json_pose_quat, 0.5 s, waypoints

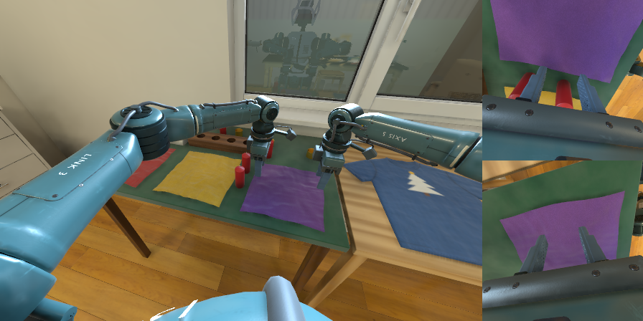R 551 -161 92, -1 1 -100, -100 9 1, 50. L 571 37 91, -1 -1 -100, -100 10 0, 50. Base. Camera 114 16 484, 77 15 -62, 19 -98 0
{"right": {"position": [0.551, -0.161, 0.092], "rotation": [0.001, 0.673, -0.740, -0.006], "gripper": 0.050}, "left": {"position": [0.571, 0.037, 0.091], "rotation": [0.004, 0.672, -0.740, 0.000], "gripper": 0.050}, "base": [0.000, 0.000, 0.000]}

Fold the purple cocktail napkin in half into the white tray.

{"right": {"position": [0.553, -0.163, 0.014], "rotation": [-0.002, 0.672, -0.740, -0.004]}, "left": {"position": [0.571, 0.037, 0.013], "rotation": [0.009, 0.673, -0.739, 0.003]}}
